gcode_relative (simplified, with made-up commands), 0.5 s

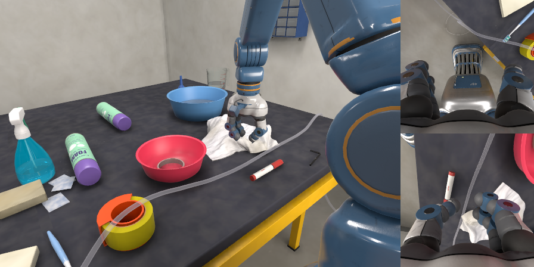R 154 -583 125, 0 0 -100, 86 -51 0, 20, tips 0 -22 116, 15 20 117, -15 20 117. L 447 -14 256, 0 0 -100, 0 -100 0, 115, tips 0 72 116, 15 -71 117, -15 -71 117. Camera 198 57 423, 12 -90 -42, -99 -12 -3

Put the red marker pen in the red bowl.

T1 G91 G1 X-62.1 Y-2.0 Z-24.6 A0.0 B-0.3 C-13.2 S20.2
